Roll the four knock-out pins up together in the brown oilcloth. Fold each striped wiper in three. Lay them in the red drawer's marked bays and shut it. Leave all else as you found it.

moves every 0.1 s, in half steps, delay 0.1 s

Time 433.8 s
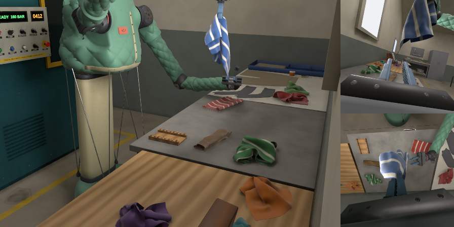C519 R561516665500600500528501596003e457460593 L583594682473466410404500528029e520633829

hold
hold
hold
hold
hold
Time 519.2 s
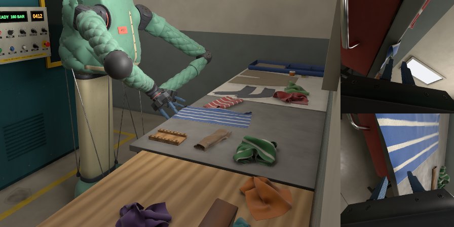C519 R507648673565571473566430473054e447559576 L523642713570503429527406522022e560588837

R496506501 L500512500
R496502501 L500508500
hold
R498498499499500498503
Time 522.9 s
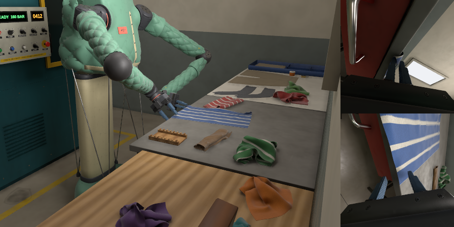C519 R506649673565571473565429473057e447560576 L527647718574504433520404517006e559589839

L498500499501498498495
L498500499
L498502499
hold
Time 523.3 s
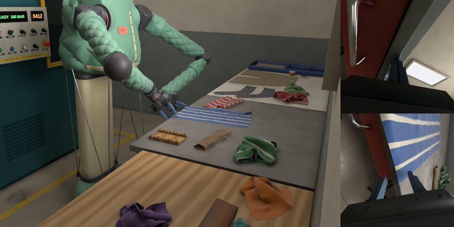C519 R506649673565571473565429473057e447560576 L526647718575503434518403516002e559590838

hold
hold
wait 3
R501502502 L498498499
R501506504 L496496501
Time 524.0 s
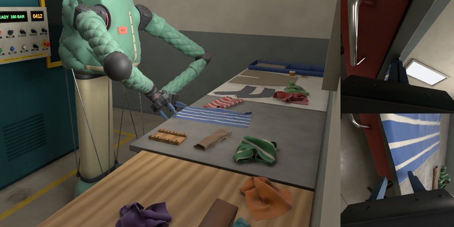C519 R506650673565571473565429473057e447560576 L526647718575503434518403516002e559590838

R501508504 L496496501
R501506504 L496494501
R501508502
R498508501 L496494501
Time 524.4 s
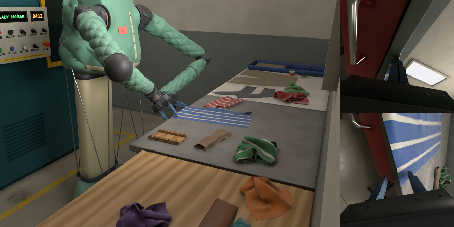C519 R507652674565571473565429473057e447562577 L526646718575503434519403516002e559590839

hold
hold
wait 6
R494500502 L496498501
R491500505e487514498 L492498502
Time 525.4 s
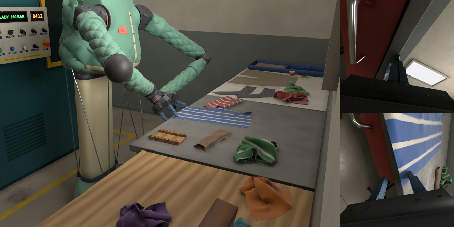C519 R507652674566570473565429473057e447562577 L526646718575503434519403516002e559590839

R487500506e475524495 L489498504
R485500507e472526496 L487496506e505498494
R483500505e480518498 L487496506
R483500507 L489496505
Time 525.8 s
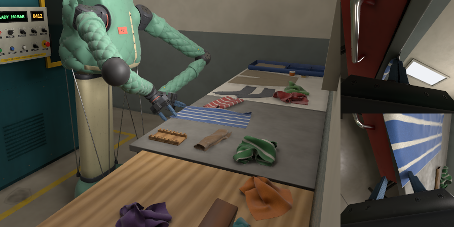C519 R505653675566570473565429473057e444567577 L524646719575504434519403516002e559590839

R485500507 L491498505
R489500505 L493498504
hold
hold
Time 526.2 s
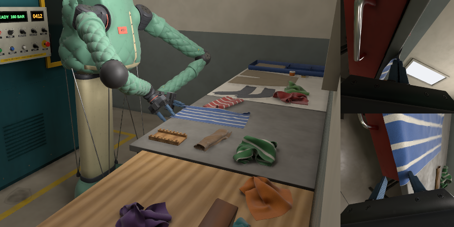C519 R503653676566570473565429473057e442569577 L523646720575503434519403516002e558591839

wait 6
R498500501499500496497
R498498501497500490500
R500498500493500483494
R502500499492500480493e487530506
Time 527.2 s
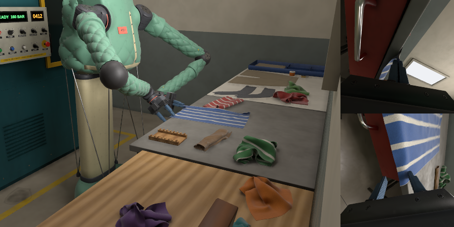C519 R503652676569566471561425475051e442571578 L523646720575504434519403516002e558591839

R502500499491500478500e479538506
R499500498491500478496e466544506
R499500498491500478500e458548507
R499500498491500478493e454550506
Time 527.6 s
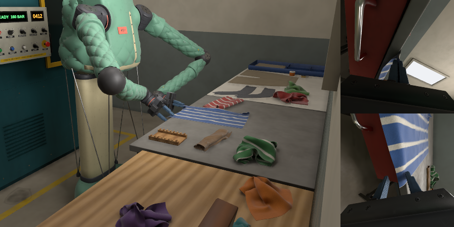C519 R504652676578553467549415480045e436580580 L523646720575503434519403516002e558590839

R499496498493500483500 L498498499
R499498498497500490492
R504492499498498492500
R504492499498500494493
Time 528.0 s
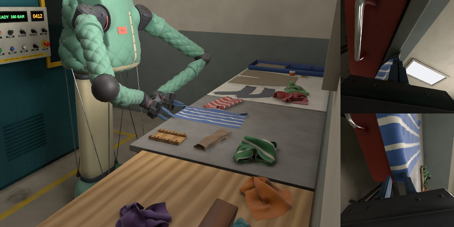C519 R504652676583543465540410484031e432584581 L523646720575504434519403516002e558591839

R504490499499500496500
R501488498499500498493
R501488498
R501490498500500500493
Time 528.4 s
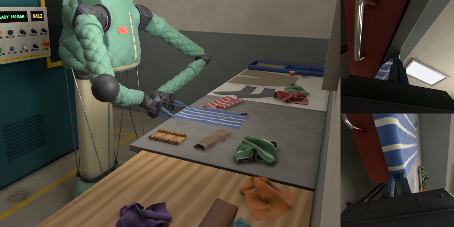C519 R505650676585541465538409485017e432584580 L523646720575503434519403516002e558591838

R502490499
R502488499500500500497
R502488499
R500488500500500500495
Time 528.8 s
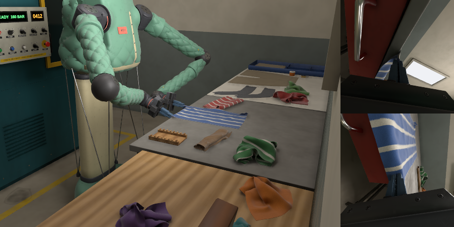C519 R505648675585541465538409485003e432583580 L523646720575503434519403516002e558591839

R498490501
hold
hold
hold
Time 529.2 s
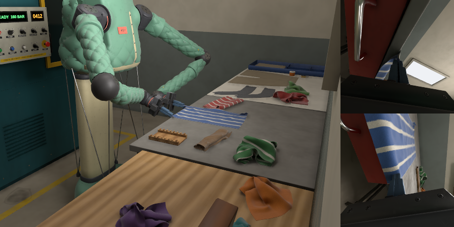C519 R506647675584541465538409484000e432583580 L523646720575503434519403516002e558591839

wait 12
R498494501502500506500
R498488501506500513500
R498482501508500520500
R498482501510500524500
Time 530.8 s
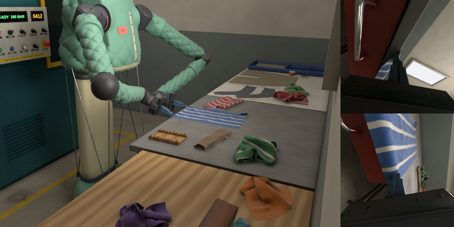C519 R505646675582547466543412482000e432580578 L523646720575503434519403516002e558591839

R504486499510500526500e510462484
R513492494510500526500
R518496490510500526500
R518500490510500524500
